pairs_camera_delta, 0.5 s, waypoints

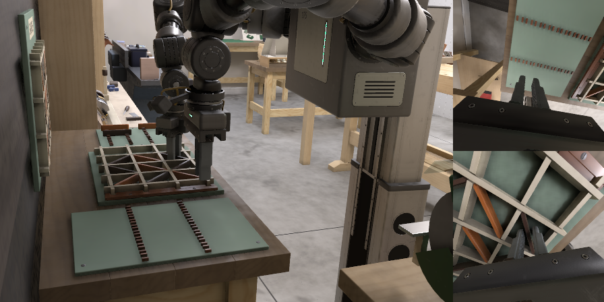R -145 17 1312, -4 95 30, 44 -25 86, 18. L -44 37 877, -4 95 30, -33 -30 90, 15. Camera 437, 4 -95 -30

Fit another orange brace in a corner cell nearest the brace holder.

R: position x=-3 y=-23 z=-1 rotation rx=+0.0 ry=-0.5 rz=-0.2 | L: position x=+0 y=+0 z=+0
